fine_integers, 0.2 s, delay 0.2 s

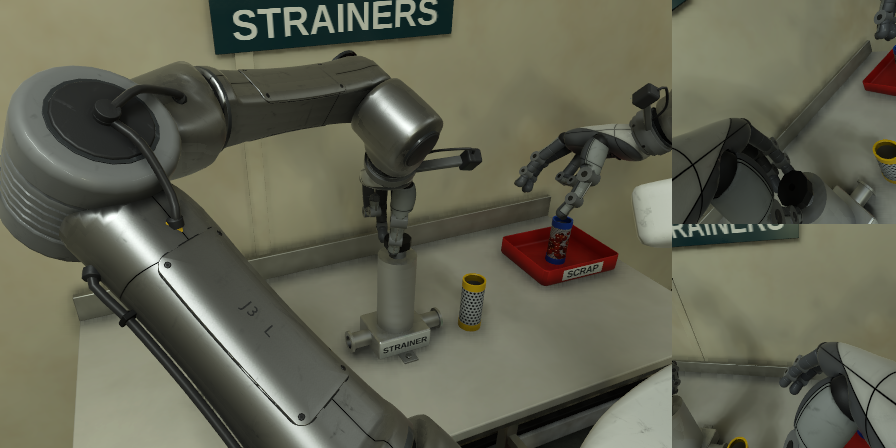R 453 -219 231, 18 57 -80, 96 -29 0, 80, tips 11 3 134, 25 99 136, 7 99 136, -11 43 71. L 523 6 188, 1 0 -100, -90 43 -1, 27, tips 15 -28 133, 26 -75 136, 6 -66 134, -11 -46 61. Base. Camera -29 402 574, 77 -43 -47, -49 -87 -2
45298,-21921,23062,-21491,-15880,-7141,7958,1082,325,13415,2548,9884,13571,719,9922,13560,-1064,4315,7117,52345,593,18767,-16772,26473,-153,2653,1485,-2756,13335,2622,-7474,13608,573,-6584,13358,-1075,-4645,6063,0,0,0

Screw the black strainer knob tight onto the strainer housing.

45235,-22074,23058,-21473,-15867,-7168,7953,1098,243,13418,2558,9880,13563,649,10002,13557,-1068,4366,7057,51987,30,20271,-16734,26590,-134,2944,1453,-2568,13252,2724,-7560,13622,651,-6812,13431,-1074,-4653,6065,-13,-8,-6
